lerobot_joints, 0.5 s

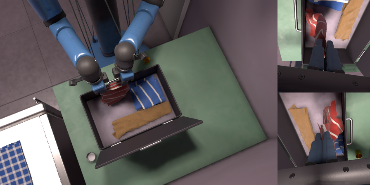R joints -12 -13 128 1 -105 -78, 368 -149 248, 17 5 -98, -99 -2 -17, 4. L joints -43 0 115 0 -102 -47, 366 -50 248, 17 -15 -97, 99 2 17, 9. Torso joints 842. Base. Camera 672 -101 1339, -21 8 -97, 37 93 0
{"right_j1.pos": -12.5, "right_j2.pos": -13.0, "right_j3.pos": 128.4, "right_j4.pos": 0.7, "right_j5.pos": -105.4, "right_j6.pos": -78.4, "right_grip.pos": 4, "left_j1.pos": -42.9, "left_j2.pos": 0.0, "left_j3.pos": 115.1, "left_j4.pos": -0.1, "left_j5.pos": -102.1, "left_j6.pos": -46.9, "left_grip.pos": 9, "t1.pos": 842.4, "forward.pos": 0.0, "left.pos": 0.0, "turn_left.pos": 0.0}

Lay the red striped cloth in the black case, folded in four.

{"right_j1.pos": -10.7, "right_j2.pos": -7.7, "right_j3.pos": 119.5, "right_j4.pos": 1.6, "right_j5.pos": -104.3, "right_j6.pos": -79.9, "right_grip.pos": 7, "left_j1.pos": -38.7, "left_j2.pos": 3.5, "left_j3.pos": 107.0, "left_j4.pos": 2.4, "left_j5.pos": -98.9, "left_j6.pos": -50.4, "left_grip.pos": 5, "t1.pos": 842.4, "forward.pos": 0.0, "left.pos": -0.1, "turn_left.pos": 0.0}
